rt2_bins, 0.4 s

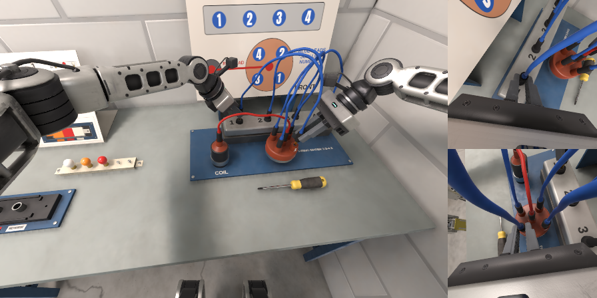R 468 -222 930, -8 62 -78, 99 11 -1, 14. L 580 -46 923, 22 -58 -78, -93 -37 1, 14. Base. Head 0 50. Camera 117 0 1293, 64 0 -77, 0 -100 0

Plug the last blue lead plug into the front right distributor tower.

0 128 128 119 128 128 128 254 128 128 119 128 128 128 255 128 128 128 128 128
